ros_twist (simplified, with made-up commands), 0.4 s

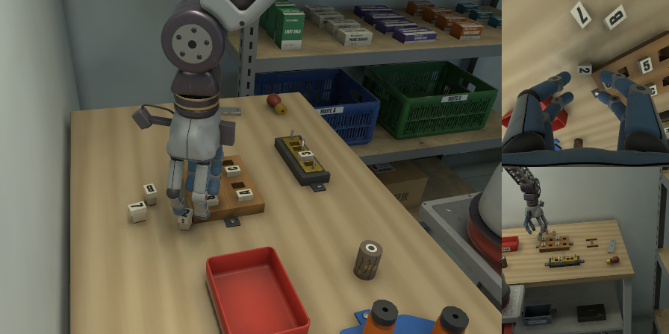R 798 -168 865, 0 0 -100, -47 -88 0, 41, tips 18 -29 146, 18 28 147, -18 28 146, -18 -28 147. Base. Camera 913 366 1299, -29 -77 -57, -95 31 6

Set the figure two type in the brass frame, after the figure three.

twist: {linear: {x: 0.000, y: 0.000, z: -0.060}, angular: {x: 0.00, y: 0.00, z: -0.01}}
gripper: {position: 0.031}
thumb: {thumb_x: 0.000, thumb_y: 0.014, thumb_z: -0.002}
index: {index_x: 0.000, index_y: -0.017, index_z: -0.004}
middle: {middle_x: 0.000, middle_y: -0.017, middle_z: -0.004}
ring: {ring_x: 0.000, ring_y: 0.018, ring_z: -0.004}
cmd_vel: {linear: {x: 0.000, y: 0.000}, angular: {z: 0.000}}
